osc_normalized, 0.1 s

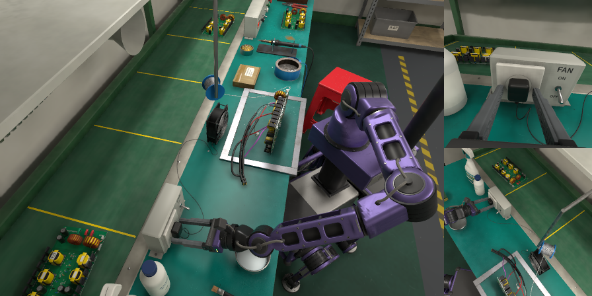R 668 11 63, 68 -67 -29, -70 -71 0, 52. Camera 749 384 840, -33 -57 -75, -87 50 1

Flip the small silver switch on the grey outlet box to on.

[-0.038, 0.036, 0.000, 0.000, 0.000, 0.000, -0.29]
